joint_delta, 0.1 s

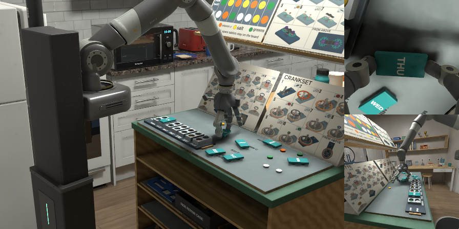R joints 22 51 11 97 -25 38 -29, 612 -134 48, 0 0 -100, 96 28 0, 67, tips 0 -48 175, 30 113 166, 0 43 175, -30 113 166. Torso joints 916. Base. Camera -734 -1243 702, 65 69 -32, 73 -68 0

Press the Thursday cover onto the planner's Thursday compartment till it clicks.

R471452492551521493561485t500529493i500492505m500458484r500492505 B500500500
